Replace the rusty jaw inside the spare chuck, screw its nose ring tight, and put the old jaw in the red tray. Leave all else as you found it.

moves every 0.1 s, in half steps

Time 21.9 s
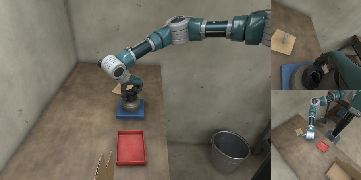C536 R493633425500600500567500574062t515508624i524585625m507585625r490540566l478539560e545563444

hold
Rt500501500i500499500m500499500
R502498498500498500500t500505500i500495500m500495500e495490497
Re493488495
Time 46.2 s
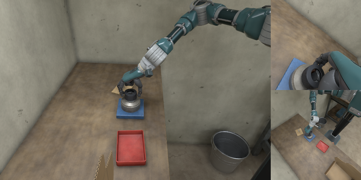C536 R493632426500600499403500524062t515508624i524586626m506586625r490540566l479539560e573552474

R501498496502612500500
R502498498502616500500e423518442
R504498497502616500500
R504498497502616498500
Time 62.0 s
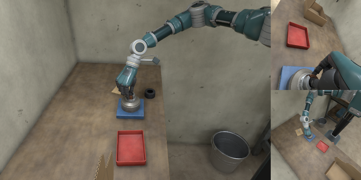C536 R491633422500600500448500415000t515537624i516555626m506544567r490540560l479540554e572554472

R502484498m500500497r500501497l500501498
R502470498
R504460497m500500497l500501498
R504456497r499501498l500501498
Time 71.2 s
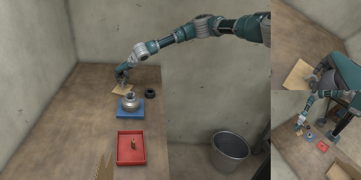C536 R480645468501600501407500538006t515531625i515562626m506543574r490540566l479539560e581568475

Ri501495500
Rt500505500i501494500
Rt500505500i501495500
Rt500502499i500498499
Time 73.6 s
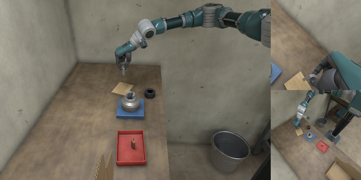C536 R483615458494600506400494492000t515537624i516556625m507544564r490543557l478542552e589558480

R510496461505454505500
R512500459505454505500t502509497m500500499
R512500457503454504500
R513498452502454502500
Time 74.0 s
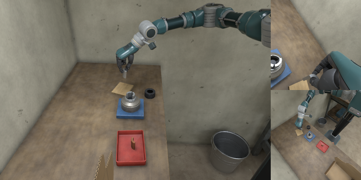C536 R484615450489599506409492460000t515537624i516556625m507545563r490543556l478542551e590558480

R512498449500454502500
R513498442500454500500
R513498436497454496500
R515498425494454493500e467510486
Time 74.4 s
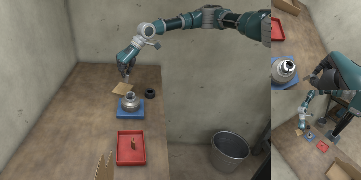C536 R487615439488599502426492433000t515538624i516556625m507545563r490543556l478542551e587560479

R517500415492456489500e458510482
R516506419492464489500e460512482
R512518440494474491500
R510522467495486495500
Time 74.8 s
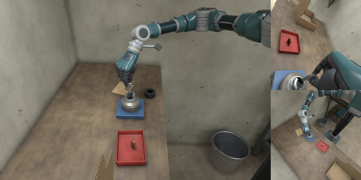C536 R490617423495600495446493416000t515538624i516556625m507545563r490543556l478542551e579562476

hold
R503500495
R502498498
hold
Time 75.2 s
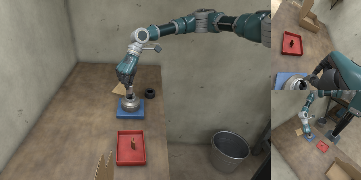C536 R490619422496600494448492415000t515538624i516556625m507545563r490543556l478542551e579563475

hold
R502504500500508498500
R502512502499516496500
R502516502499518496500
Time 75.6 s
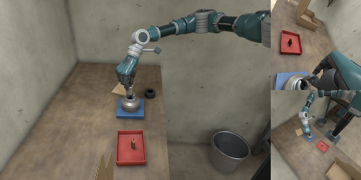C536 R490621422497600493442493419000t515538624i516556625m507545563r490543556l478542551e579563475

R500514500499516496500
R502514500500510498500
R502516502
R504518501
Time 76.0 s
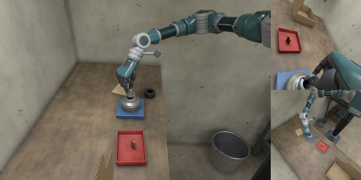C536 R490625423498600493437494423000t515538624i516556625m507545563r490543556l478542551e580564475

R504516499
R504512497
R502508498
R499504494
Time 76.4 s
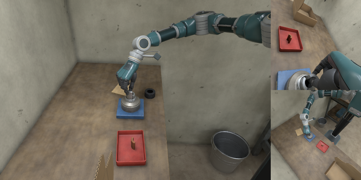C536 R490627423498600493437493423000t515538624i516556625m507545563r490543556l478542551e580565475

R498502492
R499502494
R501502496
R502504498
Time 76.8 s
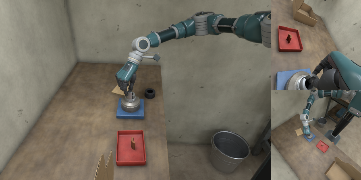C536 R490628422498600493437493423000t515538624i516556625m507545563r490543556l478542551e579566475

R504506497
R502508498
R502510498
R502510498502500498500
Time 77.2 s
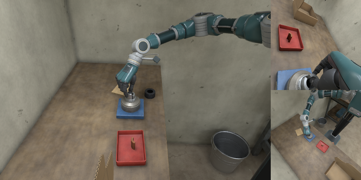C536 R490631422498600493437494423000t515538624i516556625m507545563r490543556l478542551e579566474

R503510495504500497500
R503510495
R504512497504500499500
R502508500
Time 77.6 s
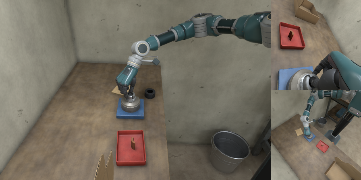C536 R490633422500600495437496423000t516538624i516556625m507545563r490543556l478542551e578567474

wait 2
Rt500506498i501494498
Rt500502499i500498499
Rt500499500i500501500
R502498498t500499500i500501500
R502486498t500498500i500502500
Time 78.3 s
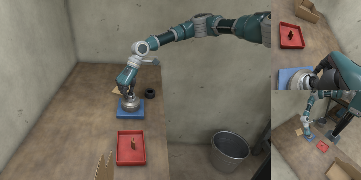C536 R490633422500600496437497423000t516536624i516558625m507545563r490543556l478542551e578567474

R502470498t500497500i500502500
R504456497t500496500i499503500
R504452497m500500502r500499501l500499501
R501454496r500498504
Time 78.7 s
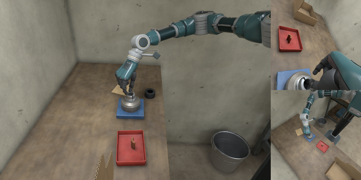C536 R490624422500600496437496423005t515532624i515561625m507545563r490542557l478541552e578565475

R502462498i500501500m500499507r500499504l500499503e498484502
R502478498m500497506r500498504l501498506e500488502
Rm500499507r500499505e498492500
Rm499500505r500499505l500500503
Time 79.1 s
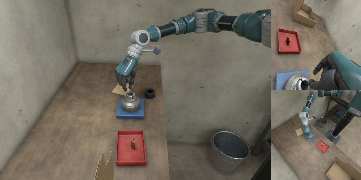C536 R490621422500600496437497423005t516532624i516561625m507543571r490540563l478539557e578562475

R502498498r500501503l500500502
Ri500501500r500500501
Rt499495501i500507501m500499504
Rt499482503i501519503m499504523
Rt499468501i503532501m499526544r500500501
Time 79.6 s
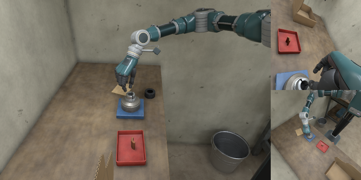C536 R490621422500600496437497423014t515527626i516569627m506542579r490540565l478539559e578562475

Rt500464498i505533498m499552546l501500501
Rt501471496i505525496m501559529
Ri505514497m501536509
Rm501519500
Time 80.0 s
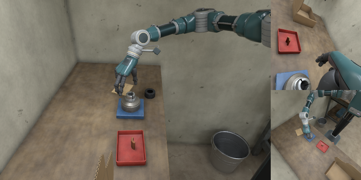C536 R490621422500600496437497423096t515490624i521603625m506600626r490540566l479539560e578562475

hold
Ri501501500
R504498499500498500500t500507501i501494501m500497500
R517498513500488500500t500510501i500491501m500491500
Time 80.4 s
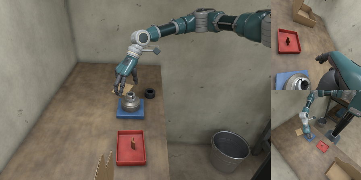C536 R490621422500600496437497422096t515489623i524605625m506606625r490540566l479539560e578562475

R531498530500474500500i500493501m500488500
R541498543500464502500t500507500i500495500m500495500
R542496545502462502500i500496500m500495500
R543498542502462500500t500507501m500499500l500500499
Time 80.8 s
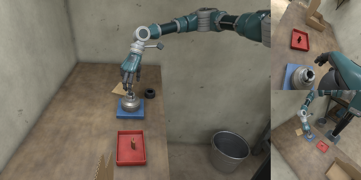C536 R497621431500600497456497410081t515500624i524595625m506596625r490540566l479539560e583562477

R541498543502462500500t500501500m500497500l500499500
R542498545502460500500
R542498545502460500500
R543500542502462500500
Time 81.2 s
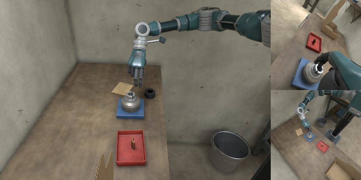C536 R505621440501600498483498402077t515501624i524593625m506593625r490540566l479538560e585561478

R543502542502462500500l500501500
R541504541502462502500
R538508537502462500500
R536516536502462500500
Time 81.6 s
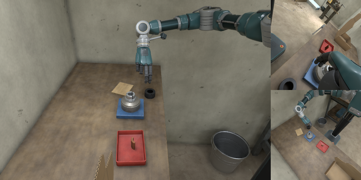C536 R513622450500600499510499401078t515501624i524593625m506593625r490540566l479539560e587561479

R531526532502462500500
R525546523502462500500
R517564515502464500500e471520486
R509570506502468500500e468522482
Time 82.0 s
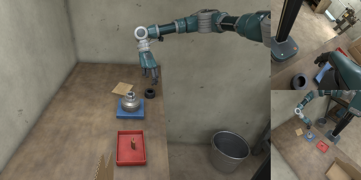C536 R518631455500600500536500407078t515501624i524593625m506593625r490540566l479539560e584564477

R504562501502474500500
R504540497500484500500
hold
hold
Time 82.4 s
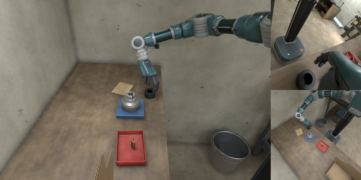C536 R518640456501600500548500412078t515501624i524593625m506593625r490540566l479539560e580568475

hold
R502498498
hold
R502506498t500503500
R501522496t500507501i500497500m500497500r500500499l500500499
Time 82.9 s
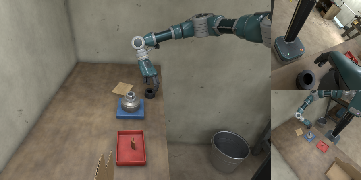C536 R518641456500600500548500412077t516501624i524593625m506593625r490540566l479539560e580568475

R503538495500502500500t499502500i500498500m500498500r499500500l500499500
R503544495t500503500r499500500
R504542497t500498500i500499500m500499500r500500501
R502536498t500499500l501500500
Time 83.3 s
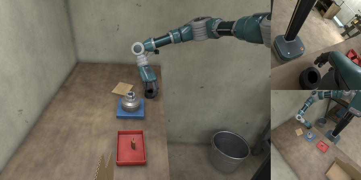C536 R519649455501600500547500412071t515505624i524591625m506591625r490540566l478539560e578571473

R502528498
hold
hold
hold
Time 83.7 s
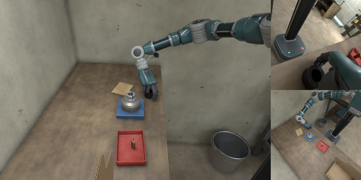C536 R518653455500600500547500412072t515504624i523591625m506590625r490540566l479539560e577573472

hold
R504498497500498502500t500502500i500498500m501498500
Rt500508500i500492500m501492500
R504500497t500512500i500488500m500488500
R504500497500498500500t500507500i500493500m500492500
